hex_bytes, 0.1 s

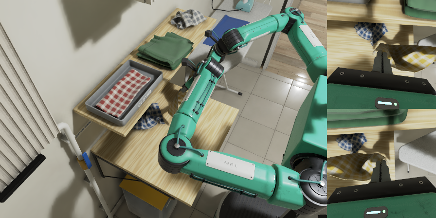R 180 842 975, -51 84 21, 37 0 93, 2. L 86 842 813, -43 84 33, 61 1 79, 2. Base. Camera 1110, -1 77 64, 100 1 0

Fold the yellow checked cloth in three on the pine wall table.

800800800800800800FF6800800800800800800FFF800800800
